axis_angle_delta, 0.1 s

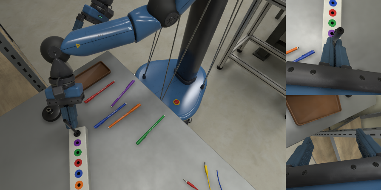R 506 -69 107, 72 25 -64, 67 -4 74, 94. L 700 214 96, 32 55 -77, 87 -50 0, 7. Camera 644 517 651, -29 -40 -87, -82 58 0

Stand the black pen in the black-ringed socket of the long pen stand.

right position: 0.0 0.0 0.0
left position: 0.0 0.0 -0.2; rotation: -0.67 -0.60 0.44 0.1; gripper: 0.5
